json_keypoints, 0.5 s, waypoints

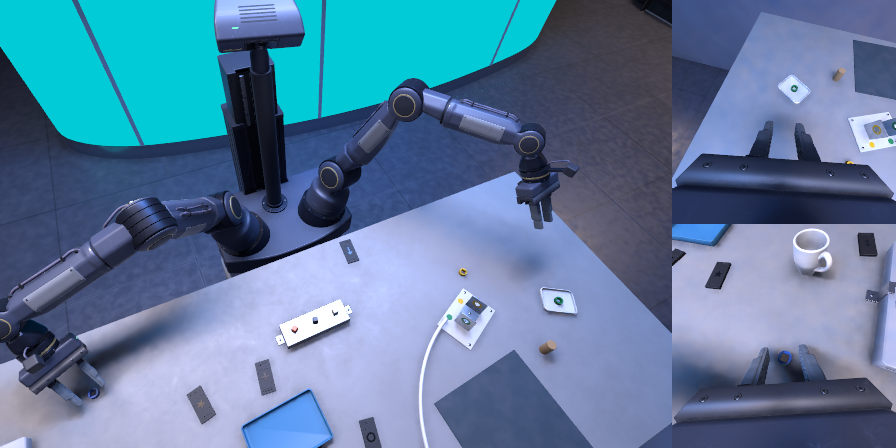R 418 -591 31, 59 27 -76, 41 -91 0, 42. L 535 549 166, 63 11 -76, 18 -98 0, 31. Base. Camera 794 -246 955, -49 30 -82, 44 89 7
{"right": {"points": [347.8, -623.6, 123.2, 405.3, -563.2, 31.5, 430.8, -619.7, 31.2]}, "left": {"points": [458.5, 535.9, 257.8, 539.1, 524.5, 166.1, 530.2, 574.4, 166.1]}, "base": [0.0, 0.0, 0.000]}

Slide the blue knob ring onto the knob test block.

{"right": {"points": [348.1, -623.1, 109.2, 405.7, -562.6, 17.5, 431.2, -619.1, 17.3]}, "base": [0.1, 0.0, 0.000]}
